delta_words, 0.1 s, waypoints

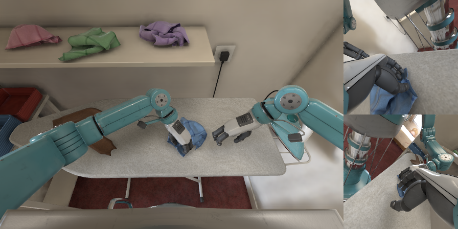R 196 486 235, 0 100 0, -100 0 -7, 44, tips 15 17 124, 21 76 125, 4 76 125. L 30 562 250, 1 100 0, -79 1 61, 26, tips 15 -27 124, 21 -74 126, 4 -61 125. Base. Head 0 54. Camera 1457, 0 81 58, 100 0 0

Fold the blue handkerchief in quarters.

R left 1 tipaway 0 open 1t500500500i500500500m500500500 L left 2 down 5 away 1 tipleft 1 close 8t500494500i500501500m500504500 B500500500 E503499
